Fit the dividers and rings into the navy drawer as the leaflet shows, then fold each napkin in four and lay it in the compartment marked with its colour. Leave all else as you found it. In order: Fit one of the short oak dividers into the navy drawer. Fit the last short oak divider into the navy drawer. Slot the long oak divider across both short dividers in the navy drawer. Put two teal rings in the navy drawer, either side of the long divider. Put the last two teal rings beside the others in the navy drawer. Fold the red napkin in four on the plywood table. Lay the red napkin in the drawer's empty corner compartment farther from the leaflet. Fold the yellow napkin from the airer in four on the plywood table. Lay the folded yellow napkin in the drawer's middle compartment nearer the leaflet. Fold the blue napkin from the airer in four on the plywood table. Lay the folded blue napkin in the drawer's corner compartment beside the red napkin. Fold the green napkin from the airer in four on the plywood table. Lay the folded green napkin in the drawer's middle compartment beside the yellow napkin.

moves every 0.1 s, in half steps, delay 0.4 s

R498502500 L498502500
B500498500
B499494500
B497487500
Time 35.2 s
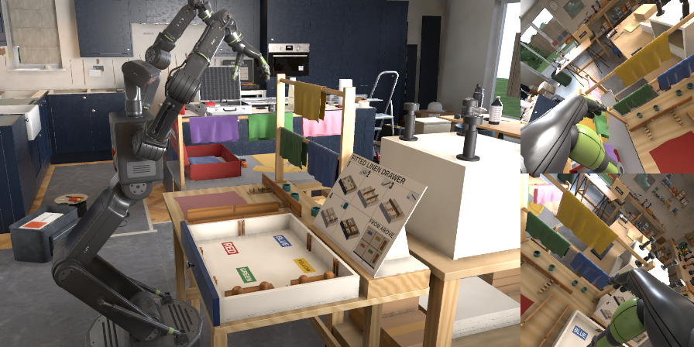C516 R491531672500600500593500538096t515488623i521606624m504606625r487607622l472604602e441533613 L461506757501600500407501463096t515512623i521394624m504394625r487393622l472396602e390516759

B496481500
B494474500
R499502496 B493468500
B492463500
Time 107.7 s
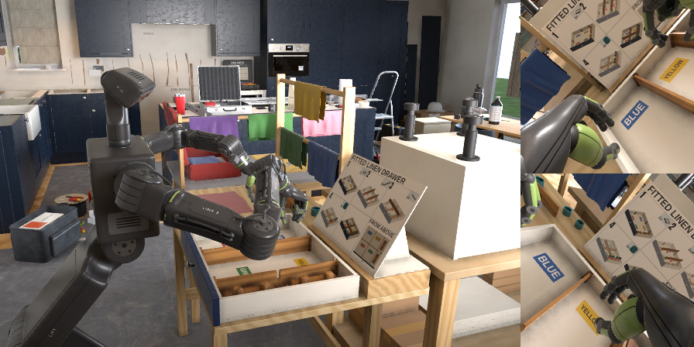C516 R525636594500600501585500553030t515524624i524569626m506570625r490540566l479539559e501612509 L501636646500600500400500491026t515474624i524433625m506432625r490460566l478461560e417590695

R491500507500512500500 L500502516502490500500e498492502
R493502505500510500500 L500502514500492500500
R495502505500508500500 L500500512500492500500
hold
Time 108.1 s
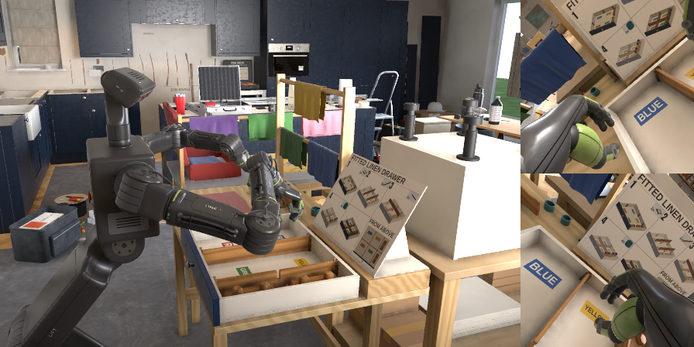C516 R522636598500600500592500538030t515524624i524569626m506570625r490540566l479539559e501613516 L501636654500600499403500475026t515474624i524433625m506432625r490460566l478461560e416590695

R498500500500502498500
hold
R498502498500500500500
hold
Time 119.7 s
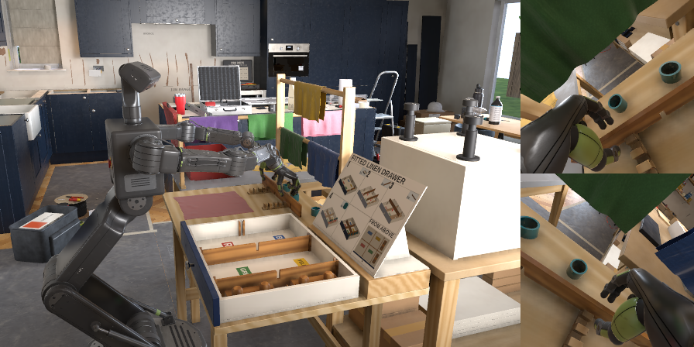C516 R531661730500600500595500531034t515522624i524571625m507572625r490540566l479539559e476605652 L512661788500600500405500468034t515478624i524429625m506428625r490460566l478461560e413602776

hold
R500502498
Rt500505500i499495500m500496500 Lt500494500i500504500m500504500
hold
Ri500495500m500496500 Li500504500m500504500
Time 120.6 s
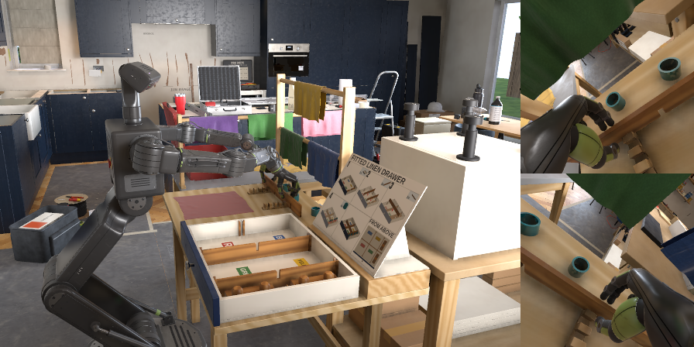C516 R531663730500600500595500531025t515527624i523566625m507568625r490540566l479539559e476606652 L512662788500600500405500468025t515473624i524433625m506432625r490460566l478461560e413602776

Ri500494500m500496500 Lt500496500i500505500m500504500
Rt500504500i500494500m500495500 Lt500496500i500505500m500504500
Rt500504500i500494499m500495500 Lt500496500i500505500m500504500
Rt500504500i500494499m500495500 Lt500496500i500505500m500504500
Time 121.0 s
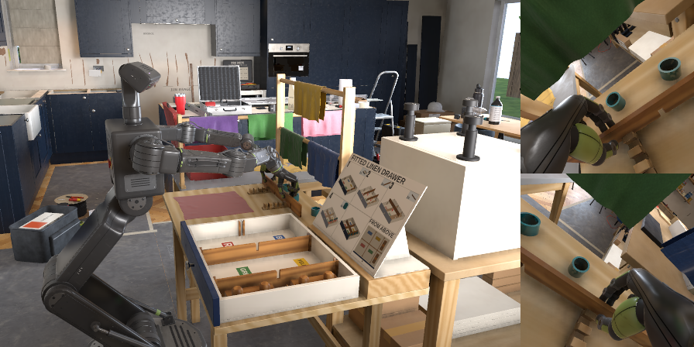C516 R531663730500600500595500531016t515531624i524560626m507563625r490540566l479539559e476606652 L512662788500600500405500468015t515468624i524438625m506437625r490460566l478461560e413602776

Rt500504500i500499499m500495500 Lt500496500i500505500m501504500
Rt500499500m500495500 Lt500501500i500500499m501504501
Rt500502500i499498500m499500500 Lt500498499i499503499m501500500
Rt501514496i498492498m499495497r500500499l500501499 Lt501485495i498508497m499505497r500500498l501500499
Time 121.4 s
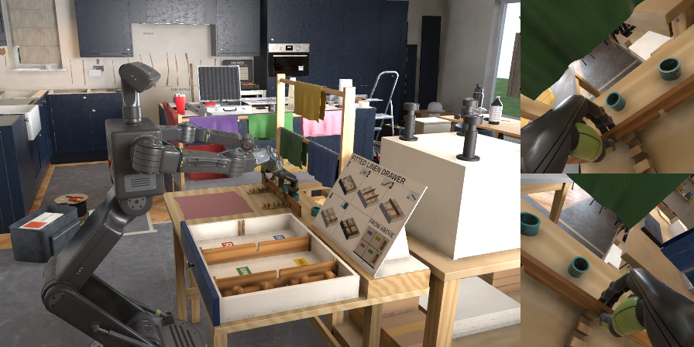C516 R531663730500600500595500531006t515534624i524555626m507557625r490540566l479539559e476606652 L512662788500600500405500468006t515464625i524443626m506442625r490460566l478461560e413602776

Rt503527489i497486495m499490494r500500497l501500498 Lt503472489i497514495m499510494r500500497l501500497
Rt504534483i496482491m499485491l501500497 Lt504466483i496518492m498515491r500500497
Rr500500497l501500497 Lr500500497l501500497
Rt504532484i497481491m499484491r500500497 Lt504468484i496519492r500500497l501499497
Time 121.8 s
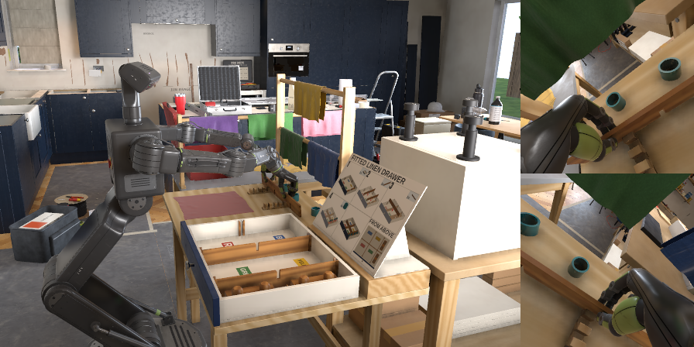C516 R531662730500600500595500531005t515535625i524554626m506555625r490540566l479539559e476606652 L512662788500600500405500468004t515464624i524445626m507444625r490460566l479461559e413602776

R499500494i503480491r500500497l501500498 Lt505468484r500500497
Rr500500497l500500498 Lr500500497l500500498
Ri496482492r500500497l500500498 Lr500500497l500500498
hold
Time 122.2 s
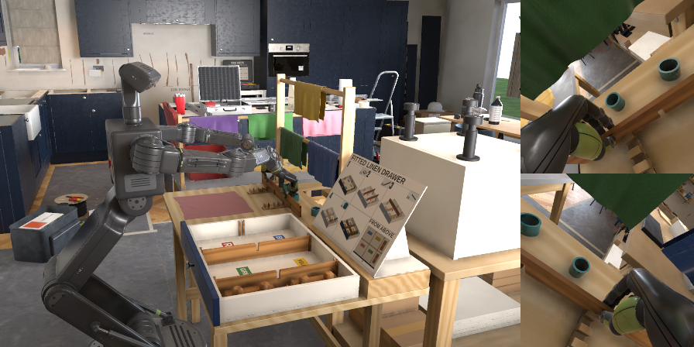C516 R531663730500600500595500532002t515537624i522554626m505554625r490540562l479539556e476606653 L512662788500600500405500469002t514462624i522445626m501445624r490460561l479461555e413602776

R497498496t502532485i497481492r500501498l500501498
R499494496 L498494500t505468484m504515492r499499499l500499499
R499486496 L498486500
R498478498i494482492r499501499l500501499 L498478498
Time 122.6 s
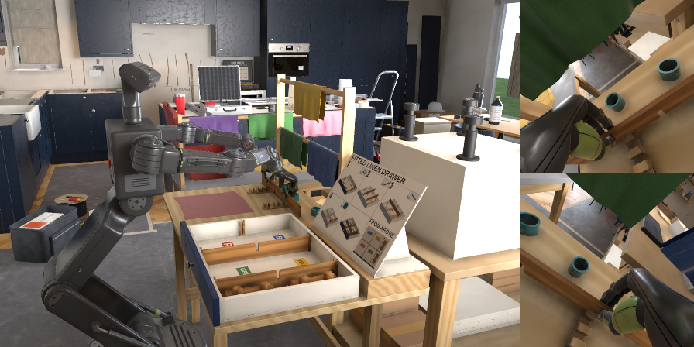C516 R531663730500600500595500532002t515538624i520554626m506554625r490540559l479539553e476606652 L512662788500600499405500469002t514462624i521445626m501445624r491460558l479460553e413602776

R497468496 L498470498t505468484r500499499l500499499
R497460496 L498462498
R495456497t501533484m499485492r500501499l500501499 L495458497
R493458495 L493456497t504468484r500498499
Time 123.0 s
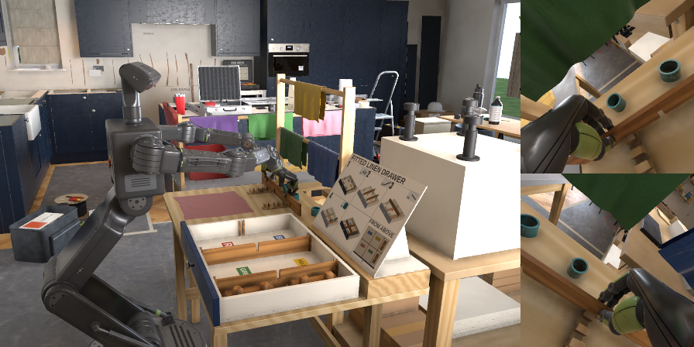C516 R531660730500600500595500531002t516537624i527553626m506554625r490541557l479540552e476605652 L512660788500600500405500469002t513462624i521445626m501445624r490460557l479459552e413601776

R491458493 L491458495
R491458493 L491458495
R491460495 L491462495e491476505
R493470495 L493470495
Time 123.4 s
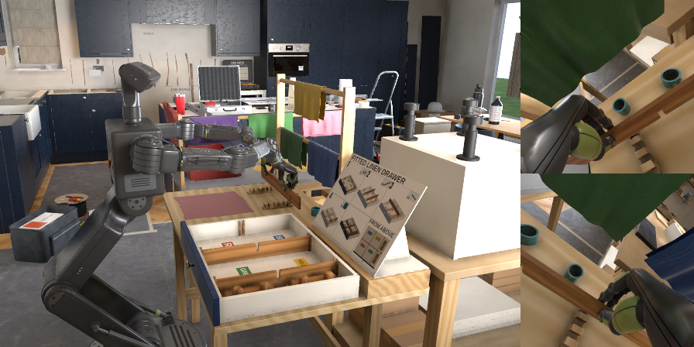C516 R531651730500600500595500531002t516537624i526553626m507554625r490542556l478542551e478601650 L511652788500600500405500468002t513462624i521445626m501445624r490458556l478459551e412598778

R495478495 L493476497
R495484495 L493484497
R495484497 L495486497t503468484i498519491m504516491
hold
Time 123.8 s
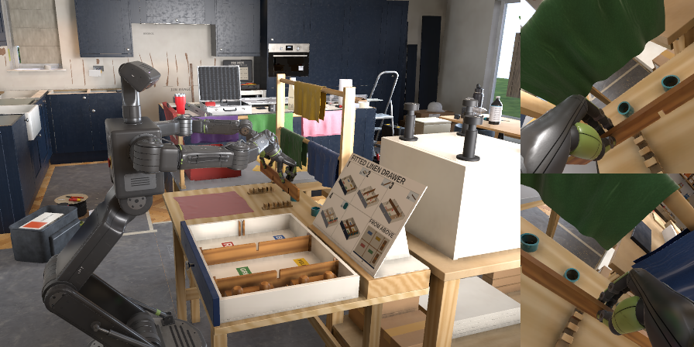C516 R529643729500600500595500531002t516537624i526553626m508554625r490542556l478542551e480596648 L510643787500600500405500468002t513462624i521445626m501445624r490457556l478459551e410593779

Lm502515492
Lm498511494
L501498496500502500500
L499498496
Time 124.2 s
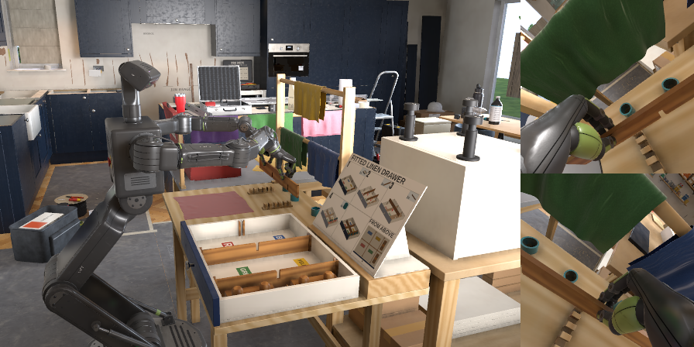C516 R529641729500600500595500531002t516537624i526553626m508554625r490542556l478542551e480595648 L509641787500600500405500468002t516463624i526446626m508446624r490457556l478459551e409592780

hold
B499498500
B497491500
B494481500
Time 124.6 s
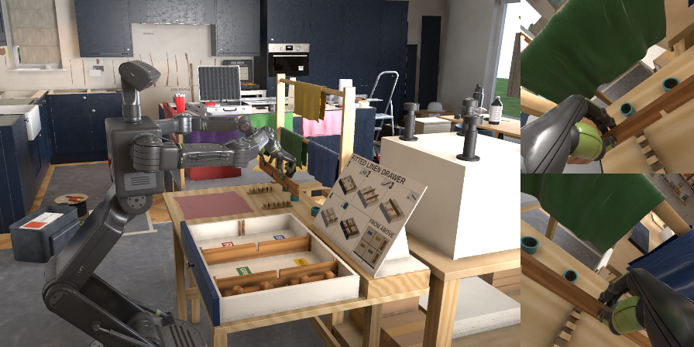C516 R529641729500600500595500531002t516537624i526553626m508554625r490542556l478542551e480595648 L509641787500600500405500468002t516463624i527446626m508445624r490457556l478459551e409592779

B490471500
B487462500
B484454500
B481447500
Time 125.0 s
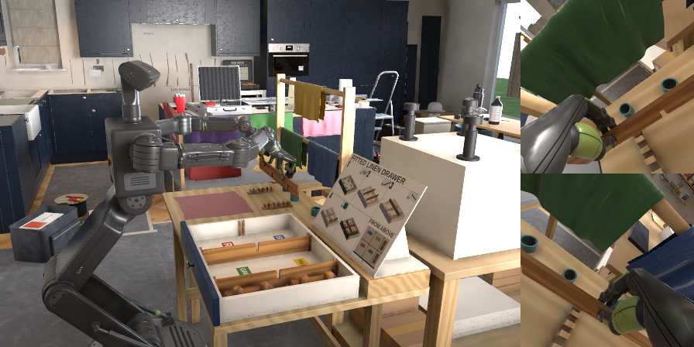C516 R529641726500600499595500531002t516537624i526553626m508554625r490542556l478542551e481595644 L509641784500600500405500468002t516463624i527446626m508445624r490457556l478459551e410592776

Rt502533484i493482491m497486493r500501499 B480442500
Lt502467483 B479439501
B478436501
B477435500
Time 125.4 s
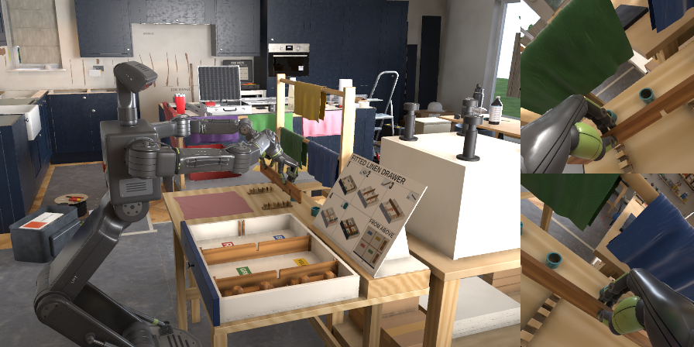C516 R530641705500600500595500531002t516537624i526553626m508554625r490542556l478542551e482595623 L510641764500600500405500468002t516463624i527446626m508445624r490457556l478459551e410592756

Rm502486491 Li492519490 B478435500
B479438500
B480442500
Ri493482491m496488494 B482448500
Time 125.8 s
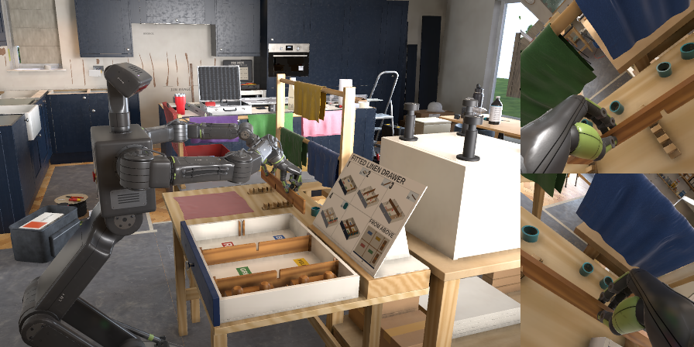C516 R531641677500600500595500531002t514536624i526553626m502553625r490543555l478542550e483595595 L512641735500600500405500468002t516462624i527446626m508445624r490457556l478459551e412592727

B484455500
B487464500
B490472500
B493482500
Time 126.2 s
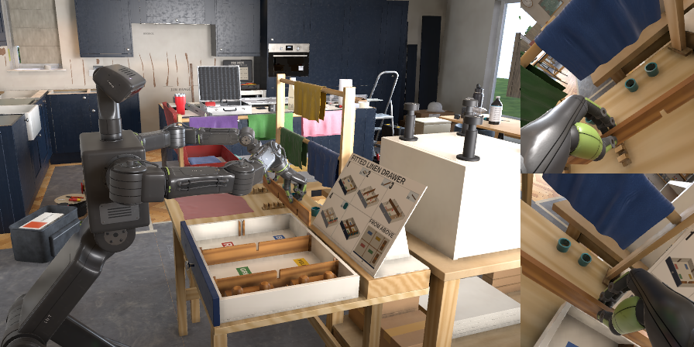C516 R533641649500600500595500531002t515536624i526553626m509553625r490543555l478542550e485595569 L514641708500600500405500468002t516462624i526446625m508445624r490457556l478459551e414592700

B497492500
hold
Lt503467483i493520490
R498500500
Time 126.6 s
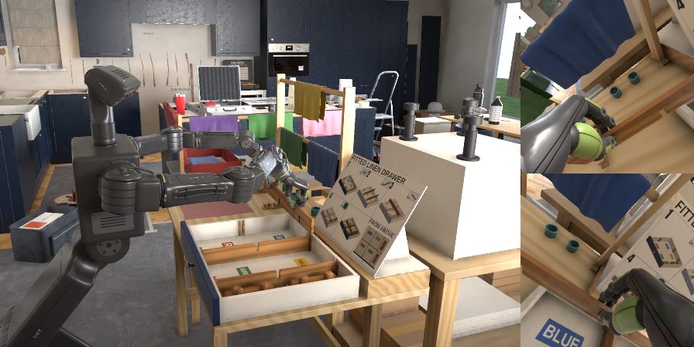C516 R534641636500600500595500531002t515536624i526553626m507553625r490543555l478542550e485595555 L514640694500600500405500468002t516462624i526446625m508445624r490457556l478459551e414592687

Rt504533484i493481491m498487493
hold
Lt505468484i497520491
hold
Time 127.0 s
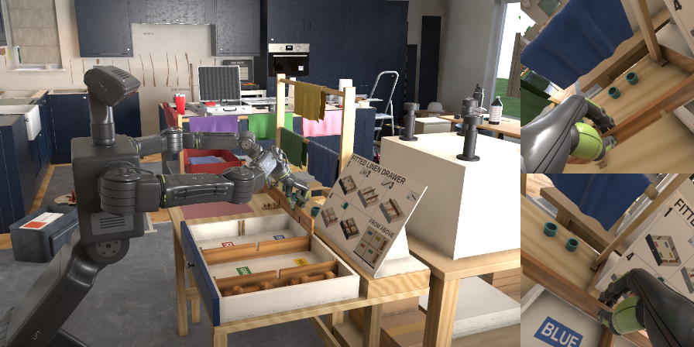C516 R533641637500600500595500531002t515536624i526553626m507554625r490543555l478542550e485595555 L514641695500600500405500468002t515462624i523445626m508445625r490457556l478459551e414592687

hold
R496500488 L496500488
R493500479 L493500479
R489500467 L487500467
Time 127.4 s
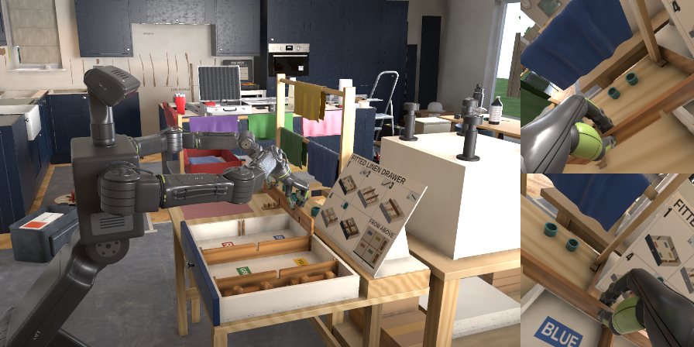C516 R533641636500600500595500532002t515536624i524553626m509553625r490543555l478542550e485595555 L514641694500600500405500468002t515462624i521445626m508445625r490457556l478459551e414592687

R486500460 L484500460
R482500448 L482500448
R479500440 L481500440
R479502436t505533484 L479500434i499519491m498513493
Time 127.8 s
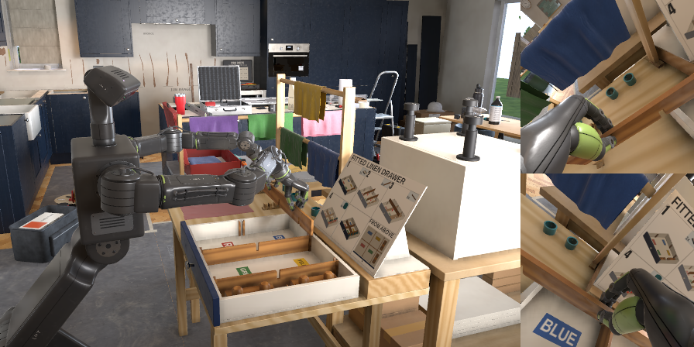C516 R532641633500600500595500532002t515536624i524553626m509553625r490543555l478542550e487596550 L513641691500600500405500469002t515462624i521445626m508445625r490457556l478459551e413592687

R477502435 L476502433
R477500435i495481491m496486492e514498429 L476502433
R479500434 L478502432e502492500
R478500432 L478500432
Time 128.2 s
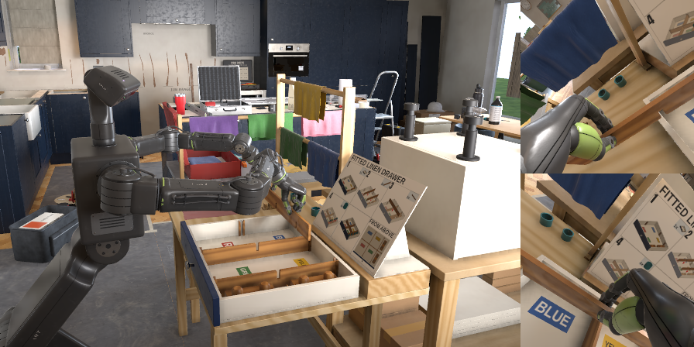C516 R528641619500600500595500531002t515536624i524553626m509553625r490543555l478542550e492598537 L508640677501600500405501468002t514462624i520445626m508445624r490457556l478459551e410592689

R478500432 L478498432
R479500434 L476500433
R477502435 L476502433
R477502435 L478502432
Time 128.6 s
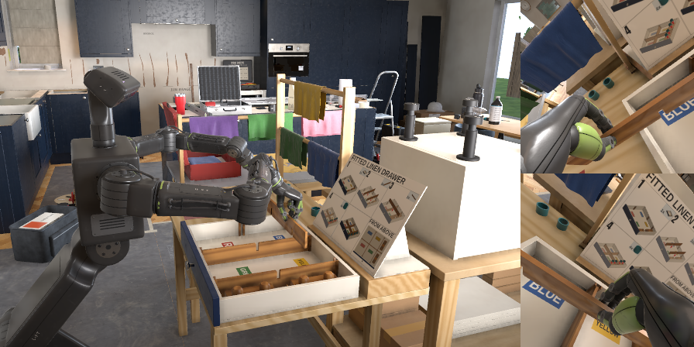C516 R524641607500600500595500532002t514536624i524553626m503553625r490543555l478542550e495599522 L505641665501600500405501468002t514462624i520445626m508445624r490457556l478459551e410592689

R479502434 L478502432
R479500434 L478502432
R477500435e486490433 L476502433m497514492
R477502435e483492436 L476500433500502502500
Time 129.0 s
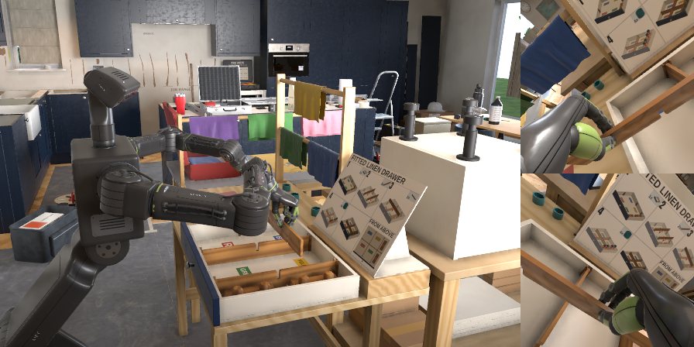C516 R519641591500600500595500532002t514536624i524553626m502553625r490543555l478542550e494600508 L499641649501600500405501468002t514462624i520445626m508445624r490457556l478459551e413592687

R477502437e481494438 L476500433
R479504440 L479504438
R482502448 L482504446
R487508465 L487510464m496515492
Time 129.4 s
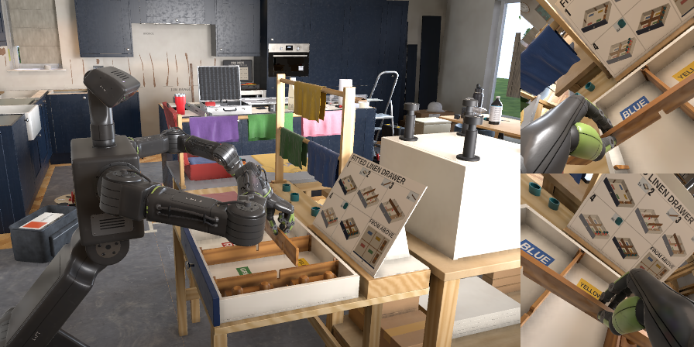C516 R515641578500600500595500532002t514536624i524553626m502553625r490543555l478542550e491599493 L495640636500600500405501469002t514462624i520446625m510445624r490457556l478459551e418592684

R492518483t505533484i494480490m503485492 L493518481
R495518497 L497518494
R498512500 L498512500m499514493
R500506500
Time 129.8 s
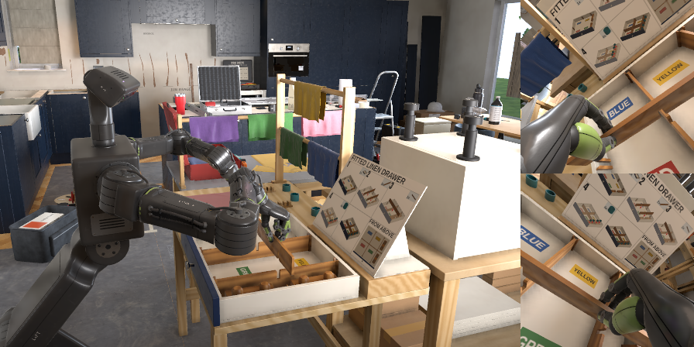C516 R511642567500600500595500532002t514536624i524553626m502553625r490543555l478542550e487599483 L492642625500600500405500469002t514462624i520445626m508445624r490457556l478459551e423593681

hold
hold
L498502500
Rm503485491
